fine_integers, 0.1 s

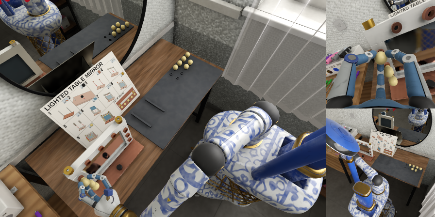R 453 593 200, 100 0 -4, -3 -61 -79, 25, tips 0 -19 146, 18 10 146, -18 11 146. Base. Camera 171 507 905, 30 -41 -86, -80 -60 0
45343,59295,20028,-17176,8417,-16401,2490,0,-1945,14619,1771,1033,14609,-1848,1077,14574,0,0,0

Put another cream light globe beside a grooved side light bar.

45647,59219,19898,-13894,10829,-13863,1023,0,-968,14193,484,278,13980,-611,417,13990,1,-4,0
